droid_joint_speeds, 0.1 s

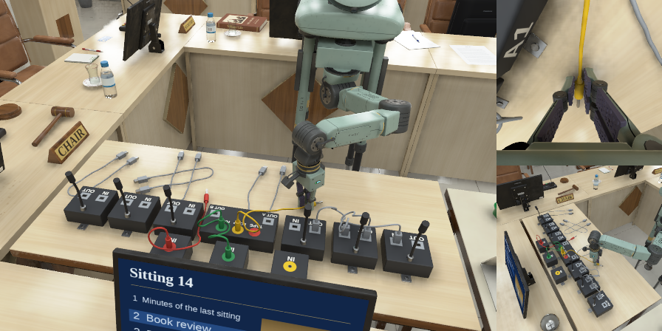R joints -33 104 85 80 76 103 0, 779 -67 20, -8 8 -99, -75 -67 1, 13. Torso joints 482. Base. Camera 1696 -80 827, -79 -14 -60, -19 98 1

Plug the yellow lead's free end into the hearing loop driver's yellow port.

[-0.19, 0.05, -0.20, 0.14, -0.07, -0.15, -0.19, 1.00, 0.000, 0.000, 0.000, 0.00]
